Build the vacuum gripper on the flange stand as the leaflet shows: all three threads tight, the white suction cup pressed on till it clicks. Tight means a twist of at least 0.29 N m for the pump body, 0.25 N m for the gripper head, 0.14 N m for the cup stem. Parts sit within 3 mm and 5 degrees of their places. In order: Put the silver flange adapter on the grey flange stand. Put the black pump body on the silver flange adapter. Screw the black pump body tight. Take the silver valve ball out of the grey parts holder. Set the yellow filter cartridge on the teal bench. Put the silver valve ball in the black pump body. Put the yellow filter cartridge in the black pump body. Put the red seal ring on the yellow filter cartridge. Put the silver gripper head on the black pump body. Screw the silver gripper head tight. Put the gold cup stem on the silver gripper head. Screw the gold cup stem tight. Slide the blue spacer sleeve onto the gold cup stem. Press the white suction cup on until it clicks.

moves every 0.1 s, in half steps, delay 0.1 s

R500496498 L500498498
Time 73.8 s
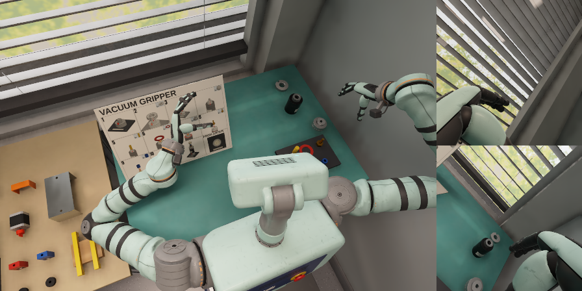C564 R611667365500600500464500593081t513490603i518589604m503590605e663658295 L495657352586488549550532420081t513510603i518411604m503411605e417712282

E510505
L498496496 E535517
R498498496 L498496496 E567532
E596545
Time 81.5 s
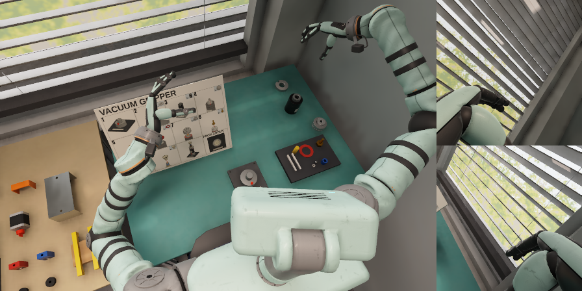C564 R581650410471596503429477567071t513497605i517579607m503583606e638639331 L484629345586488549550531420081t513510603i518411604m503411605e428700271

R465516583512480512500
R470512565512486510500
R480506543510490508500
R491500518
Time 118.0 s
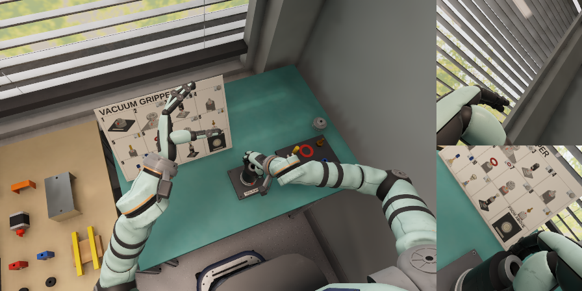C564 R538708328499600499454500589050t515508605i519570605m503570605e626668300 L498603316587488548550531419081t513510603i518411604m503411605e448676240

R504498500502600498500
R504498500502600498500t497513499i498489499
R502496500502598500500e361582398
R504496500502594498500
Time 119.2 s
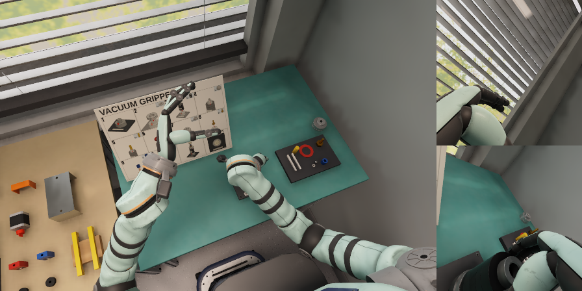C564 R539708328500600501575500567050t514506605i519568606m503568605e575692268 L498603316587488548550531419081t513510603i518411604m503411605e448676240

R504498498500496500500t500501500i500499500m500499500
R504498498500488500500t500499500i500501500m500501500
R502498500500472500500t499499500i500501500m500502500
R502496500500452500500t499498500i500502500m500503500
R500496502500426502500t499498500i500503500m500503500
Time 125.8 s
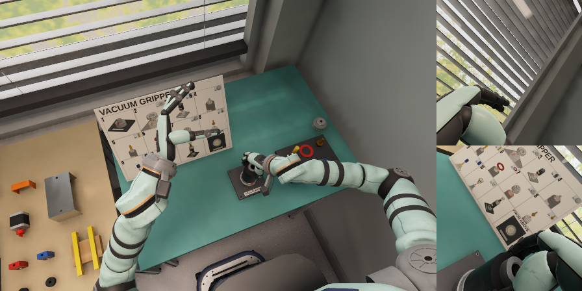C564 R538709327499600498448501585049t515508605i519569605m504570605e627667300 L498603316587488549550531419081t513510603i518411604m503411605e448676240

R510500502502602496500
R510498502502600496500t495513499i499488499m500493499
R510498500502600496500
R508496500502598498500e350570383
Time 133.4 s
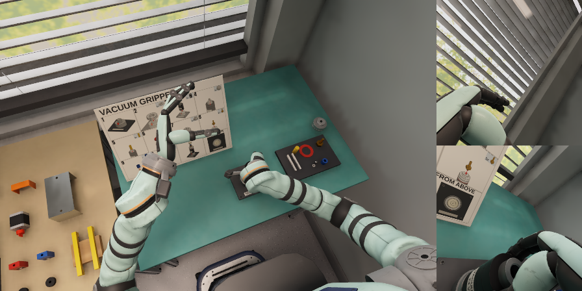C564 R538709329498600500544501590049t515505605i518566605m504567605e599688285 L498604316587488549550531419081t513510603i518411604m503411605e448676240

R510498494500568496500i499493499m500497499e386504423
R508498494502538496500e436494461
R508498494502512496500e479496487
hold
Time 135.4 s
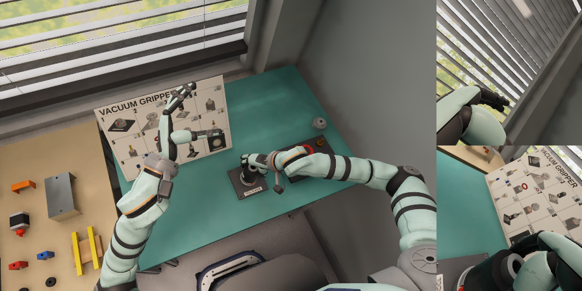C564 R539709327501600500412501547061t513503604i518576605m504576605e631664301 L498603316587488549550531419081t513510603i518411604m503411605e448676240

R502496500498402500500
R502496500498402502500
R502496498498400502500
R500496496498398500500
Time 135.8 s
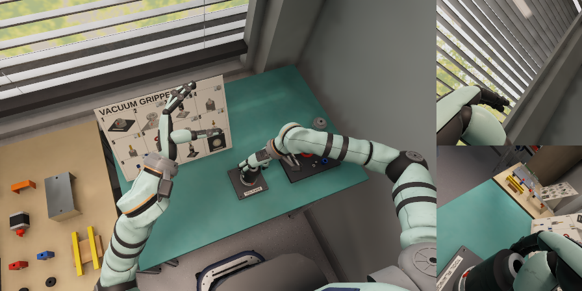C564 R540710328501600500404501473061t513503604i518576605m504576605e628654307 L498603316587488549550531419081t513510603i518411604m503411605e448676240

R500496496498400500500
R502496498500400500500
R502496498500400500500
R500496498500400498500
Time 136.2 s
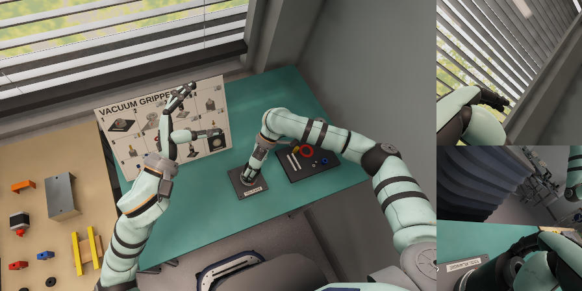C564 R540709327499600500450500414061t513503604i518576605m504576605e613654312 L498603316587488549550531419081t513510603i518411604m503411605e448676240

R500496498502402498500
R500496498502414498500
R500496498500432498500
R502496498500460498500
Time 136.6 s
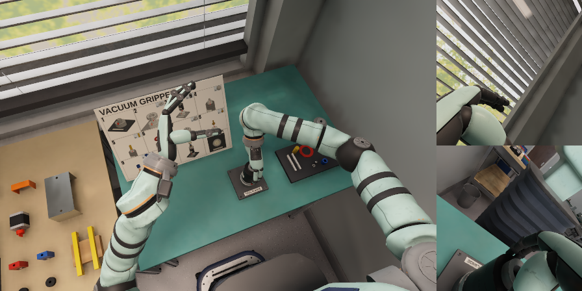C564 R540709328499600499516499401061t513503604i518576605m504576605e595650314 L498603316587488549550531419081t513510603i518411604m503411605e448676240

hold
hold
R502498500502500500500
hold
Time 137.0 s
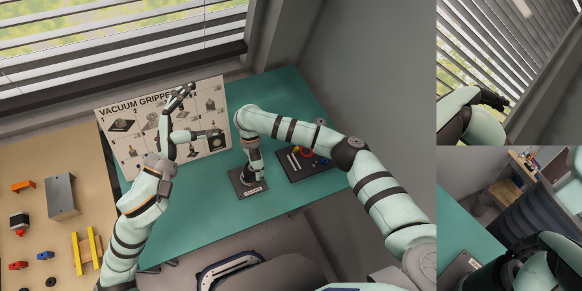C564 R540709328500600499527499404061t513503604i518576605m504576605e591650314 L498603316587488549550531419081t513510603i518411604m503411605e448676240

Rt500506500i500495500m499495500
hold
Rt500505500i500495500m500495500
Rt500499500i500495500m500495500
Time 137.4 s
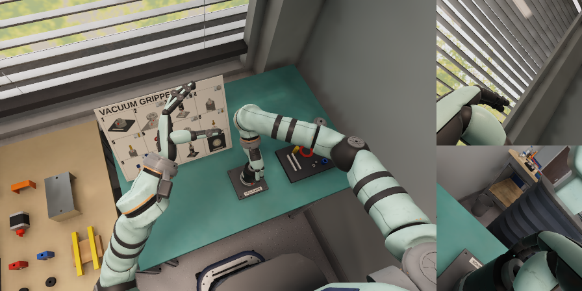C564 R540709328500600500527500404053t513506604i518572605m503572605e591650314 L498603316587488549550531419081t513510603i518411604m503411605e448676240

Rt500499500i500495500m500495500
Ri500499500m500501500
Rt500512500i499495500m500498500
Rt501523498i499489499m500494499
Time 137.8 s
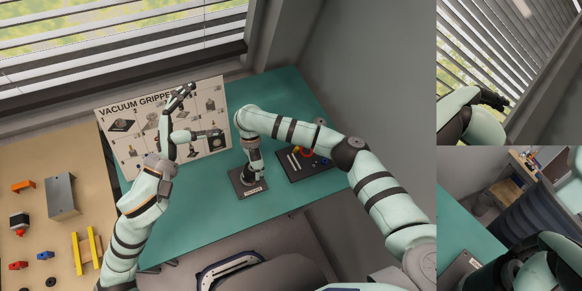C564 R540709328500600500527500404052t513505604i518569605m503571605e591650314 L498603316587488548550531419081t513510603i518411604m503411605e448676240

Rt502530495i499483497m500490498
hold
R502498496500512500500t502529494i500482497m501489498
R502498496500532500500
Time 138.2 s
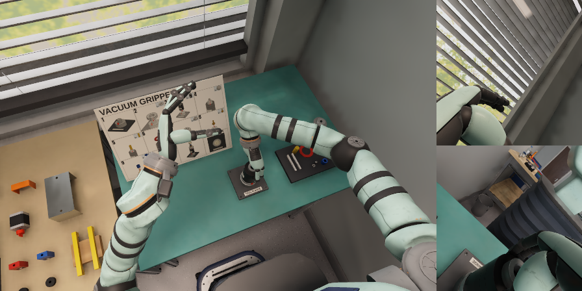C564 R540709328500600500526500403048t513508605i518568605m503570605e591650314 L498603316587488548550531419081t513510603i518411604m503411605e448676240

R502498496500556500500
R502498496500582500500
R502498496500598500500
R500498498500602502500
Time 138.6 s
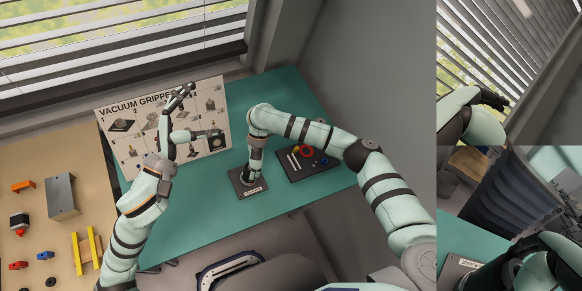C564 R540709327501600500475500403048t512509605i519568605m504570605e600652314 L498603316587488548550531419081t513510603i518411604m503411605e448676240

R500498500500602502500
R500498500500600500500
R500498502500602500500
R502498504500602502500
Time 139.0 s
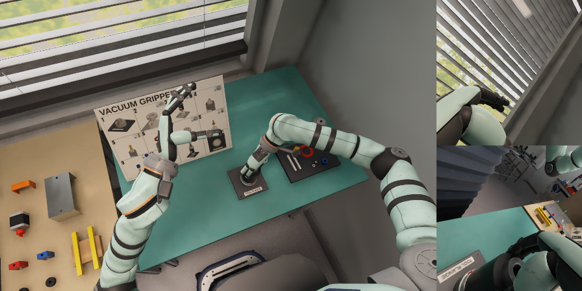C564 R539709327501600500414501449048t513509605i519568606m504571605e619655310 L498603316587488548550532419081t513510603i518411604m503411605e448676240

R504498504502600502500
R504500504502600500500t502526494i498480496m499487497
R504500502500602500500e521526477
R504498502500602500500
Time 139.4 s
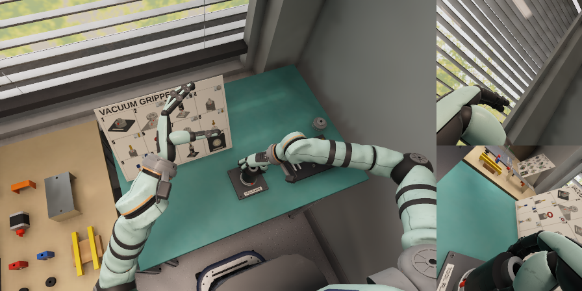C564 R538709327501600499403501523048t515510605i519570606m504571605e631654306 L498603316587488548550531419081t513510603i518411604m503411605e448676240

R506498504502602500500
R506498504504602500500t499526495
R506498504502602500500
R508498504502604498500
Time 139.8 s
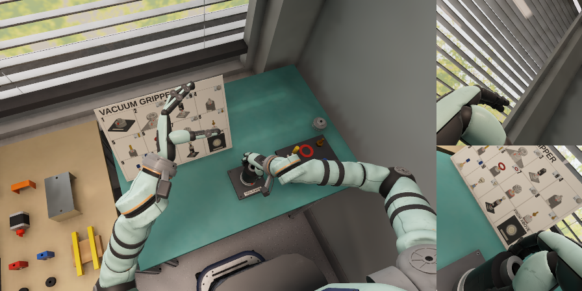C564 R538709327499600499447501585048t517510605i519569605m503571605e627666301 L498603316587488549550531419081t513510603i518411604m503411605e448676240

R508498504502590498500t497527494m500488498
R510498502502566498500
R512498501502552496500
R512498501502548496500
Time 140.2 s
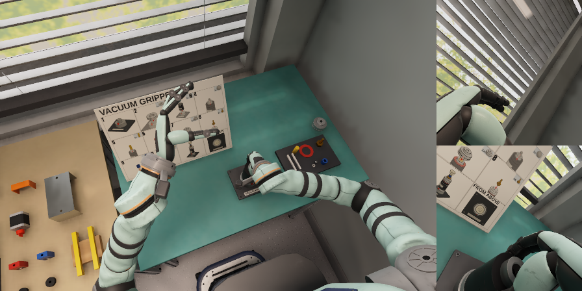C564 R538709328498600499504501600048t512509605i521568605m505571605e613679295 L497604316587488549550531419081t513510603i518411604m503411605e448676240

R514498499502548498500
R514498499502548498500t506529495i495483497
R512498499502538496500t508528495i494482497
R512498499500520496500t511529495
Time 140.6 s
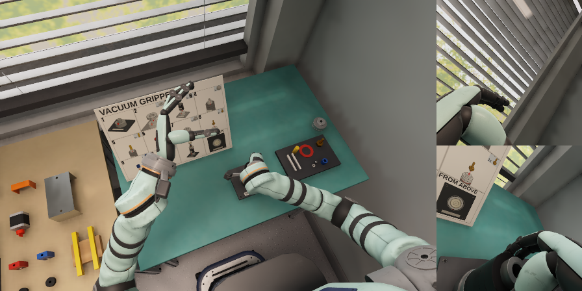C564 R538709328499600500536500593048t507508604i522567605m504570605e600688286 L497604316587488549550531419081t513510603i518411604m503411605e449676240

hold
Rt513530494m500490498
hold
Rt506516499i498490499m500495499
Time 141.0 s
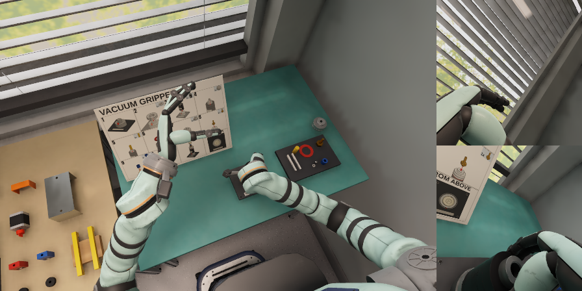C564 R538709328499600500540500592048t509508604i520568606m504569605e596689283 L498603316587488548550531419081t513510603i518411604m503411605e449676240

R508498500500508500500t499500500i500499500m499500500
Rt499499500i500501500m499501500
R506496500t500499500i500502500m500502500
R502482498t500499500i500502500m500503500
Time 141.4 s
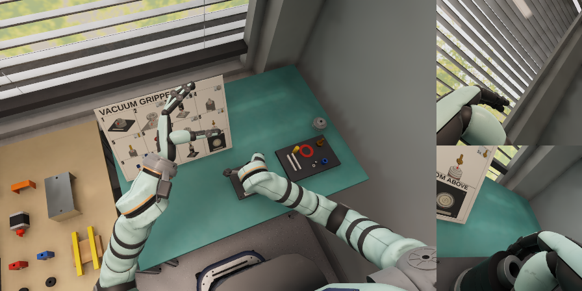C564 R539709328499600500543500590052t508505604i521569606m504570605e596690282 L498603316587488548550531419081t513510603i518411604m503411605e448676240

R500462498t500499500i500503500m500503500
R500450500t502493500i499508500m500508500e457510472
R500450498t503494500i498508500e452510468
R502464496502500498500t503496500e463506474
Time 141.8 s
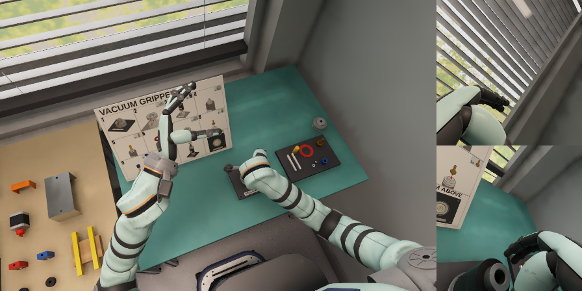C564 R539701328499600499543501590063t509501604i520576606m504576605e590691278 L498603316587488548550531419081t513510603i518411604m503411605e448676240

R502482498t503500500i498502500
Rm499501500
hold
hold
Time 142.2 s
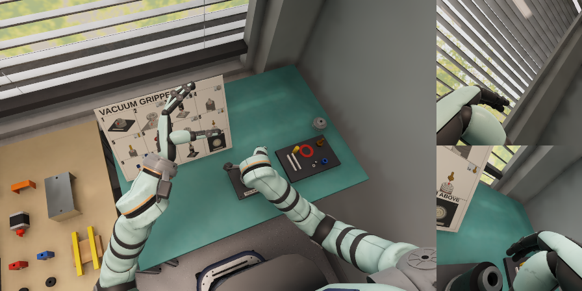C564 R539698328500600500543500590067t512499604i518579606m504579605e584692274 L498603316587488548550531419081t513510603i518411604m503411605e448676240

hold
R528498505500490500500t500503500i500499500m500497500
R557500511500478500500t500509500i500493500m500492500
R575506519500468502500t500512500i500490500m500488500
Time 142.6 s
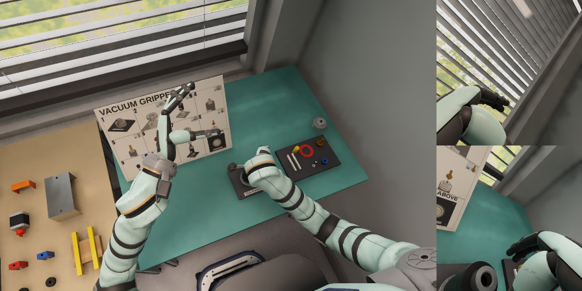C564 R543698329500600500538500592064t513501604i518578606m503578605e588693275 L498603316587488548550531419081t513510603i518411604m503411605e448676240

R587512522500464500500t500512500i500490500m500488500e661462557
R591516522498462500500t500511500i500490500m500488500
R589520520498462500500t500510500i500489500m500488500
R585524520498462502500t500510500i500488500m500495500
